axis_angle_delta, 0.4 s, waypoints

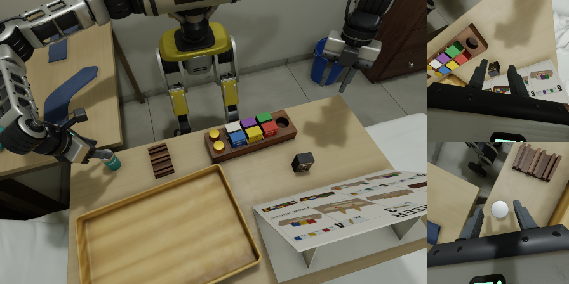R 405 -350 889, -29 32 -91, 75 67 0, 58. L 420 301 989, 14 -11 -98, 62 78 0, 39. Base. Camera 805 -78 1471, -51 7 -86, 21 98 -5

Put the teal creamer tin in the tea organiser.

right position: 0.0 0.0 0.1; rotation: -0.31 -0.48 -0.82 0.9
left position: -0.7 8.0 -0.7; rotation: 0.00 0.68 0.74 0.2
base: -0.1 0.0 0.0
